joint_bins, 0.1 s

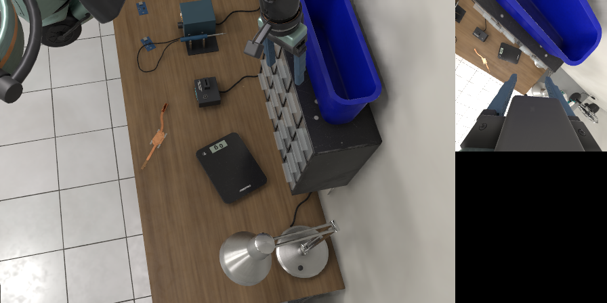R joints -56 111 67 72 -97 -109 -101, 532 150 1537, 18 6 -98, 97 -17 17, 61. Torso joints 889. Camera 695 -364 2342, -18 35 -92, 83 55 4

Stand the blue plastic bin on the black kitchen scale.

125 127 128 128 130 129 117 185 128
